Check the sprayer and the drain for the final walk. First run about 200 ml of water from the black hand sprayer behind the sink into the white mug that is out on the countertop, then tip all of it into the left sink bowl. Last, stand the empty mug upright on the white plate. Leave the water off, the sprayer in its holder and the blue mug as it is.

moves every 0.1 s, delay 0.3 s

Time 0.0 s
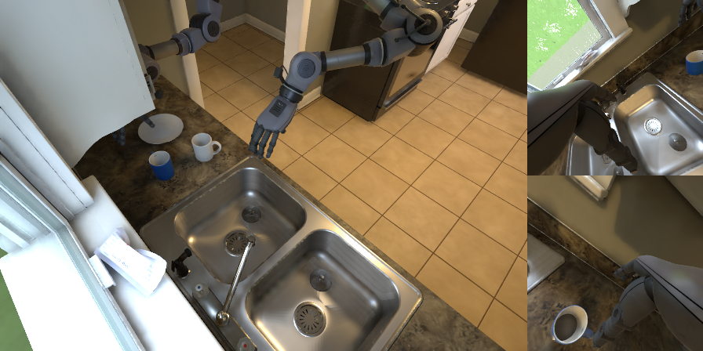C552 R395681436500600500426500433096t515488623i526605624m505606625r484606622l460602603e449634526 L507655402500600500573500569096t515512623i526395624m505394625r484394622l460398603e604596442

hold
R499500501
R495502502498502501500
R488505506496506503500
R480508511493509505500
R473509516490511507500
R467509520487513509500
R464508525483514511500
R464506529480513512500
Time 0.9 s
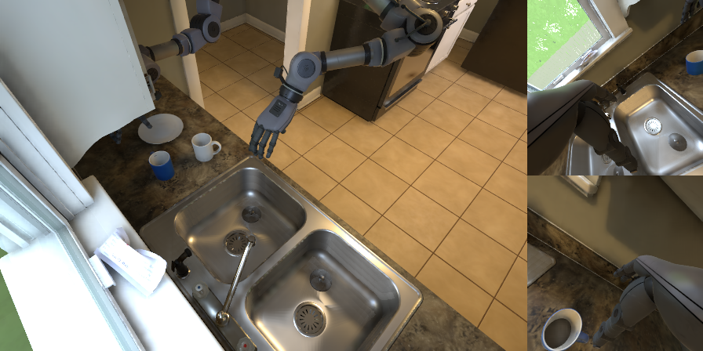C552 R390683438496600494421493439096t515488623i526605624m505606625r484606622l460602603e449636529 L507655402500600500573500569096t515512623i526395624m505394625r484394622l460398603e604596442

R465502534477511513500
R470497536475507514500
R479492537474502513500
R489488538473497512500
R500485538472492511500
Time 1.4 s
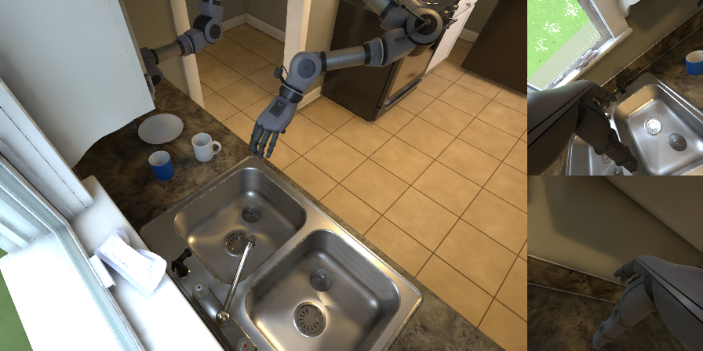C552 R370685451472590466415461466096t515488623i526605624m505606625r484606622l460602603e448644546 L507655402500600500573500569096t515512623i526395624m505394625r484394622l460398603e604596442

R514484537473486509500
R526484535476480505500
R536486534479476501500
R544488533483472498500
R551491534487470495500
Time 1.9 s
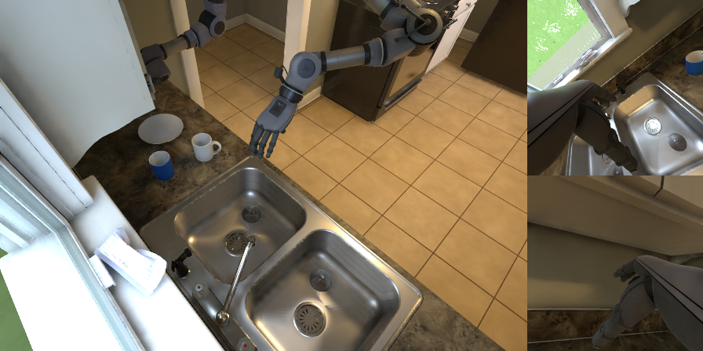C552 R366677470463556426428433486096t515488623i526605624m505606625r484606622l460602603e450649572 L507655402500600500573500569096t515512623i526395624m505394625r484394622l460398603e604596442

R553494535490469493500
R552497535493470491500
R547499533497473491500
R542500531499476491500
R535500527500480492500
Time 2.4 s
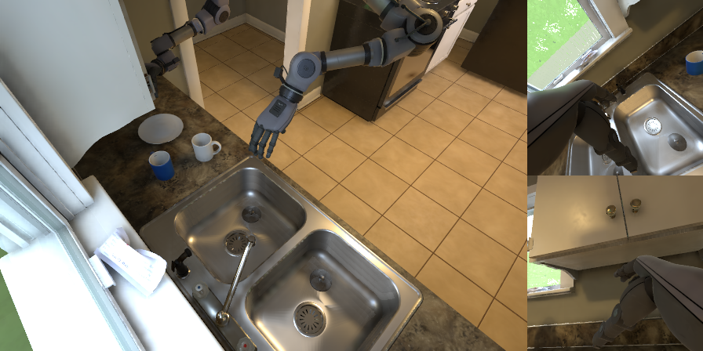C552 R393671487509531405434431471096t515488623i526605624m505606625r484606622l460602603e451647597 L507655402500600500573500569096t515512623i526395624m505394625r484394622l460398603e604596442

R525500520501485494500
R516500514501489496500
R508500507
R503500502500498499500
hold
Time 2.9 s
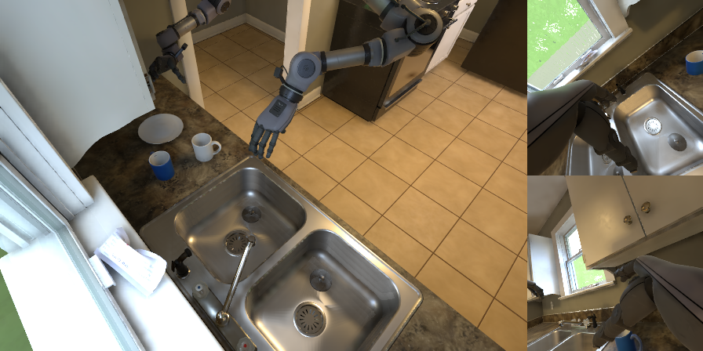C552 R415670503549524416441439447096t515488623i526605624m505606625r484606622l460602603e452642611 L507655402500600500573500569096t515512623i526395624m505394625r484394622l460398603e604596442

hold
hold
hold
R495493502502498499500 L493496497t500497501i500503501m500503500r500503500l500502501
R489485504504496499500 L484491494500501500500t500494501i499506501m500507500r501507500l501505502
R482475507506493498500 L470487493500503500500t500491501i499509501m500510500r501509500l501507503
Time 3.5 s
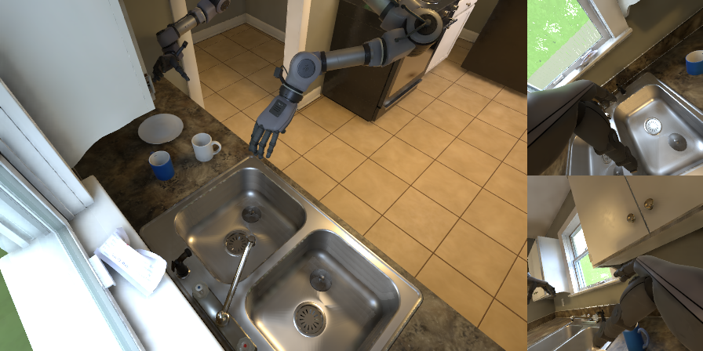C552 R417670505554524419442441444096t515488623i526605624m505606625r484606622l460602603e451641612 L507655402500600500573500569096t515512623i526395624m505394625r484394622l460398603e604596442

R480468508508491497500 L464482488499504500500i500505500m500505500r500505500l501506503
R475461510510489497500 L455478487500505500500t500495500i500504500m500505500r500505500
R475458510510488497500 L454477487500504499500t500496501i500501500m500502500
R476457509511488496500 L454477486500504500500t500486501i500507501m500505500
R477456509512488496500 L453477486500505500500t500499500i500501500m500501500
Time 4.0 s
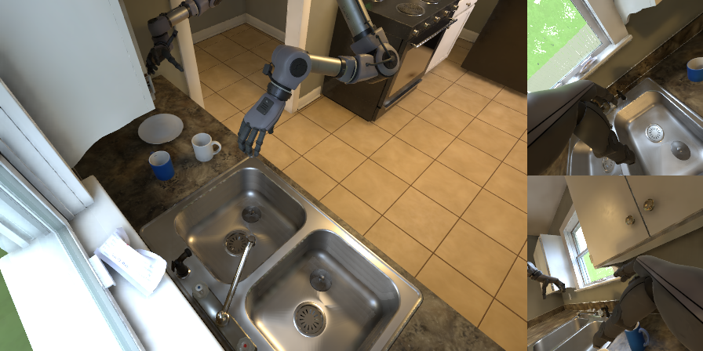C552 R413663507561527426445447435096t515488623i526605624m505606625r484606622l460602603e441636617 L499650399500600500574500567087t515504624i525403626m505402625r485402622l462404606e584627451

R478456509512489496500 L454477486499505500500t500494500i500503500m500502500
R479457509511489496500 L455477486499504500500t500507499i500498499m500499500
R481460508511490497500 L455477486500504499500
R483464507510491497500 L455477486500504500500
R486469506509493497500 L455477486499504500500
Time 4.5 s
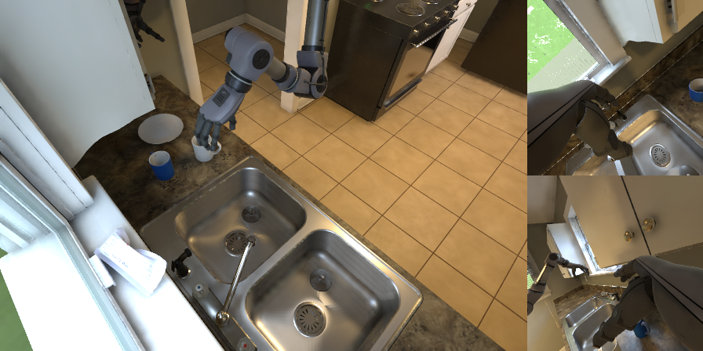C552 R399637514579537450461468414096t515488623i526605624m505606625r484606622l460602603e418619623 L471637391499600500581500559074t515496625i525407626m505406625r485405622l462406607e535639450

R488472506508494498500 L455477486499504500500
R489473506508494498500 L459479487499504500500
R488472506508494497500 L464482489499503500500
R490477504507495498500 L473487492500502501500
R493484503505496499500 L482491495500502501500
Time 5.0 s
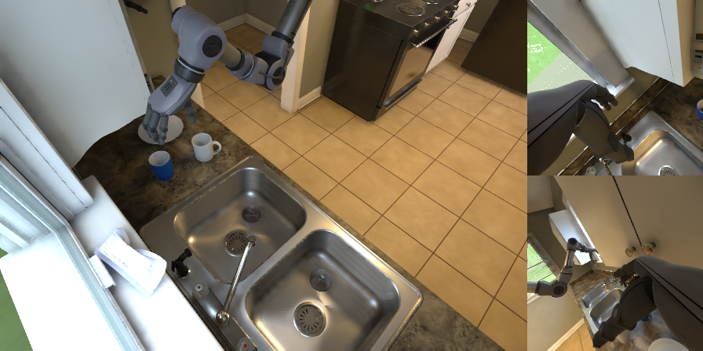C552 R391620518586540469473485405096t515488623i526605624m505606625r484606622l460602603e406609619 L449625384500600501585499553080t515501624i525406625m505406625r485405622l462406607e503625446

R497492502 L492496497
hold
hold
hold
hold
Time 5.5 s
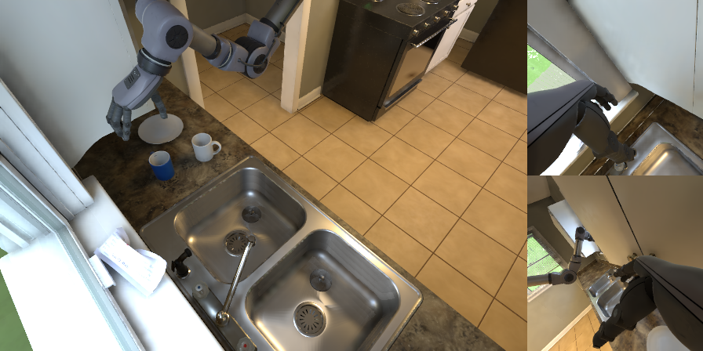C552 R386608521590540482481498402096t515488623i526605624m505606625r484606622l460602603e400607613 L433617380500600500587500549080t515501624i525406625m505406625r485405622l462406607e493615443

B500505499
B500513498
B500523497
B500533495
B500542494
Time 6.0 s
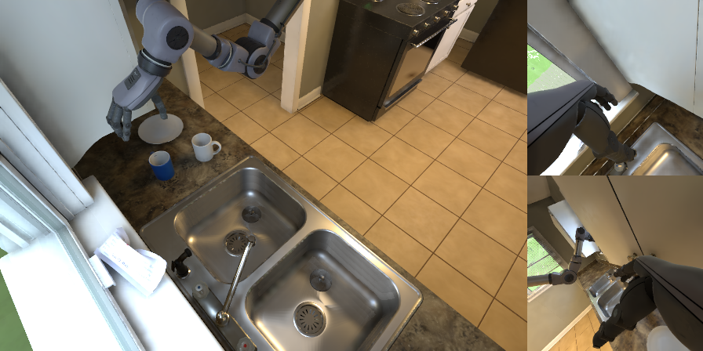C552 R387608521590540482481498402096t515488623i526605624m505606625r484606622l460602603e401607613 L434618379500600500587500549080t515501624i525406625m505406625r485405622l462406607e493615443

B500549493
B500555492
B500560491
B500564491
B500566491
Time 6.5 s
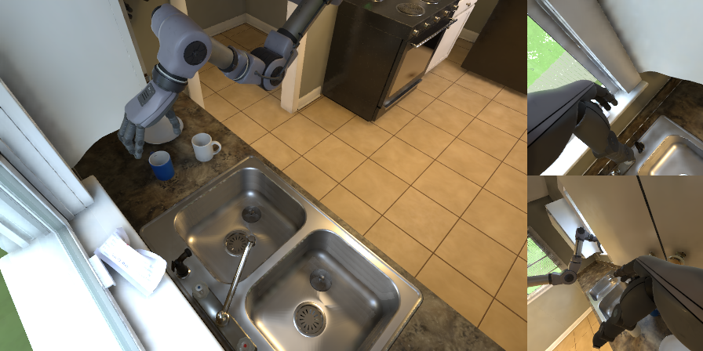C552 R399608510589540480479498402096t515488623i526605624m505606625r484606622l460602603e415607601 L444618367500600500588500547080t515501624i525406625m505406625r485405622l462406607e504615430

B500570490
B500568490
B500567490
B500563491
B500560491
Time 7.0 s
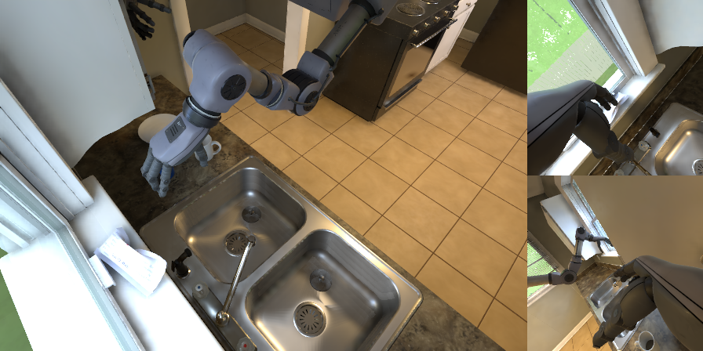C552 R424608485588540477475498403096t515488623i526605624m505606625r484606622l460602603e441607579 L463618341500600500590500544080t515501624i525406625m505406625r485405622l462406607e524615404

B500554492
B500549493
B500540494
B499532495
B499523497
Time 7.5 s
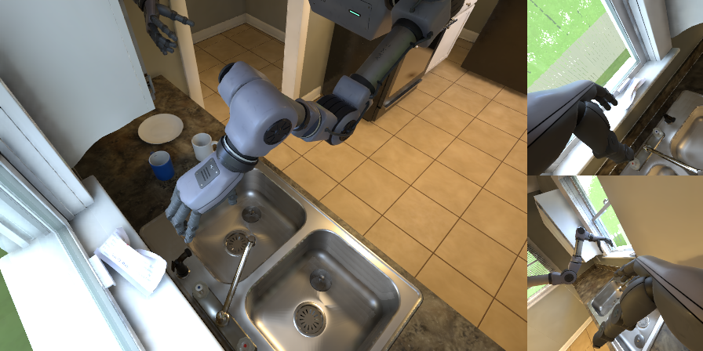C552 R445608464588540474472498404096t515488623i526605624m505606625r484606622l460602603e466607556 L479618319500600500591500541080t515501624i525406625m505406625r485405622l462406607e543615379

B500513498
hold
hold
hold
hold
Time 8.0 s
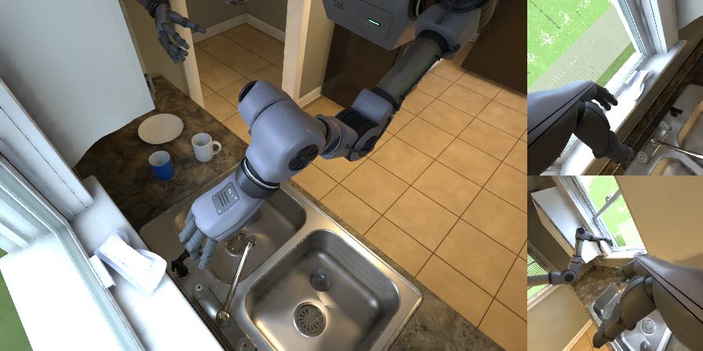C552 R453608455587540473471498404096t515488623i526605624m505606625r484606622l460602603e477607545 L485618309500600500592500539080t515501624i525406625m505406625r485405622l462406607e551615367

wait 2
R500502500 L500502500
R500506500e500506500 L500506500e500506500
R500511500e500511500 L500511500e500511500
R500513500e500514500 L500514500e500514500
R500516500e500517500 L500516500e500517500
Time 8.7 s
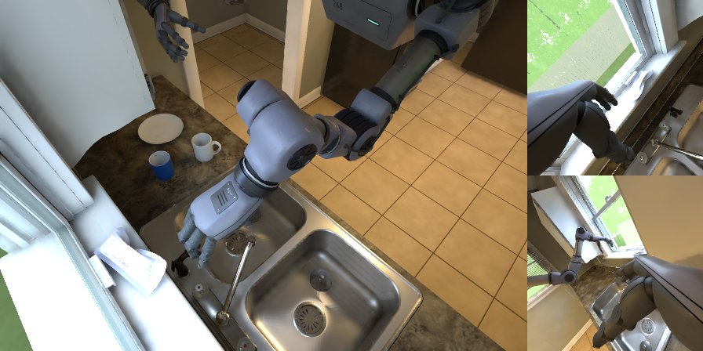C552 R453608456587540473471498404096t515488623i526605624m505606625r484606622l460602603e477607545 L485618310500600500592500539080t515501624i525406625m505406625r485405622l462406607e551615367

R500520500e500520500 L500520500e500520500
R500523500e501521500 L500523500e501522500
R500524500e501522500 L500524500e501522501
R500524500e501522500 L500523500e501522501
R500521500e500521500 L500521500e500521500
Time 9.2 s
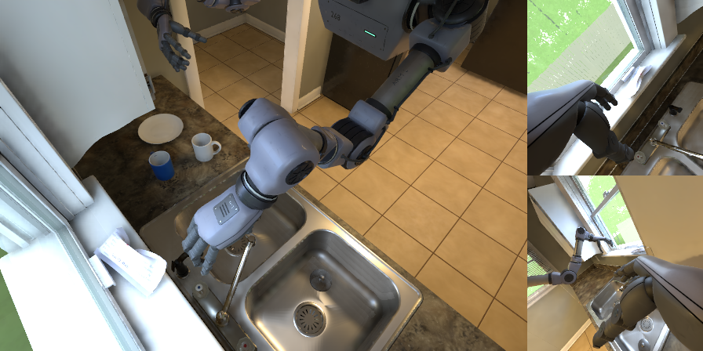C552 R453617456587540473471498404096t515488623i526605624m505606625r484606622l460602603e477615545 L485626310500600500592500539080t515501624i525406625m505406625r485405622l462406607e551624367

R500521500e500521500 L500521500e500521500
R500521500e500520500 L500521500e500521500
R500520500e500520500 L500519500e500520500
R500519500e500520500 L500519500e500520500
R500518500e500519501 L500519500e500520500
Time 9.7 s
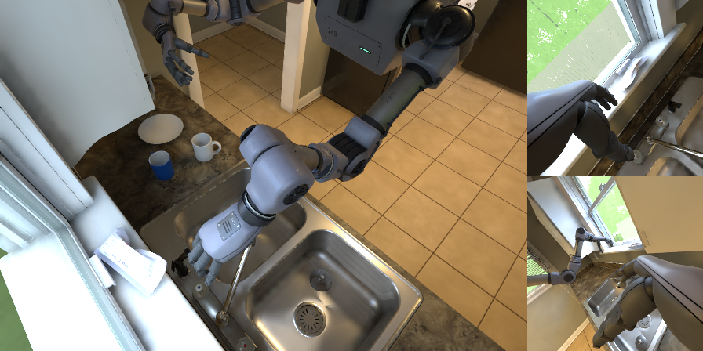C552 R453629456587540473471498404096t515488623i526605624m505606625r484606622l460602603e477627545 L485639310500600500592500539080t515501624i525406625m505406625r485405622l462406607e551635367

R500520500e500520500 L500521500e500521500
R500521500e500521500 L500521500e500521500
R500522500e500521500 L500521500e500521500
R500520500e500520500 L500520500e500520500
R500520500e500520500 L500520500e500520500
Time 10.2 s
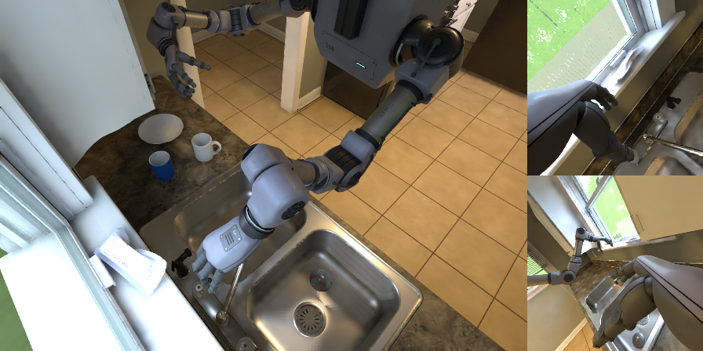C552 R453640456587540473471498404096t515488623i526605624m505606625r484606622l460602603e477638545 L485650310500600500592500539080t515501624i525406625m505406625r485405622l462406607e551646367

R500519500e500520500 L500519500e500520500
R500521500e500520500 L500520500e500520500
R500522500e500521500 L500521500e500521500
R501520500e500520500 L500520500e500520500
R500519500e500519500 L500519500e500520500
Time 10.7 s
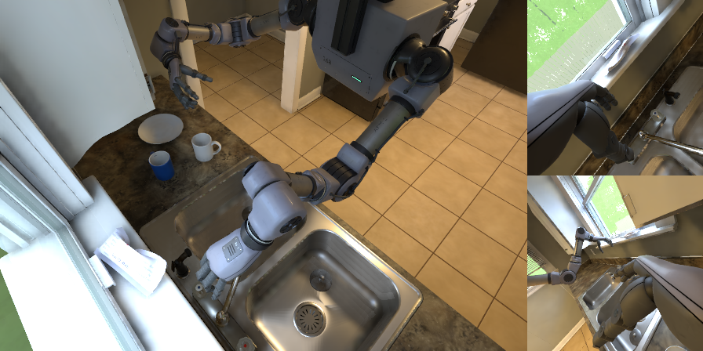C552 R453651456587540473471498404096t515488623i526605624m505606625r484606622l460602603e477649545 L485661310500600500592500539080t515501624i525406625m505406625r485405622l462406607e551657367

R500519500e500519500 L500519500e500520500
R500518500e500519500 L500519500e500520500
R500520500e500520500 L500520500e500520500
R500520500e500520500 L500520500e500520500
R500520500e500520500 L500520500e500520500
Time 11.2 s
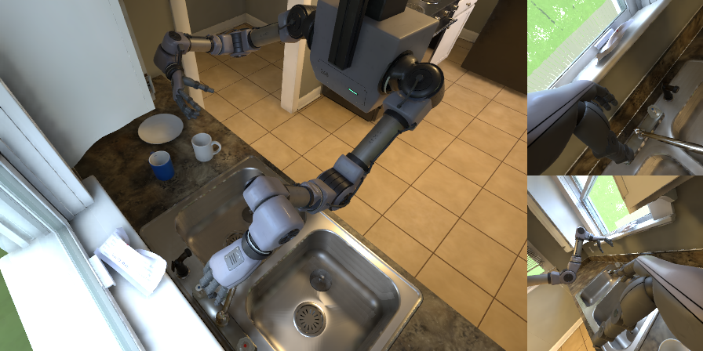C552 R453662456587540473471498404096t515488623i526605624m505606625r484606622l460602603e477660545 L485672310500600500592500539080t515501624i525406625m505406625r485405622l462406607e551668367

R500520500e500520500 L500520500e500520500
R500520500e500520500 L500520500e500520500
R500521500e500520500 L500521500e500521500
R500521500e500521500 L500521500e500521500
R500520500e500520500 L500520500e500521500
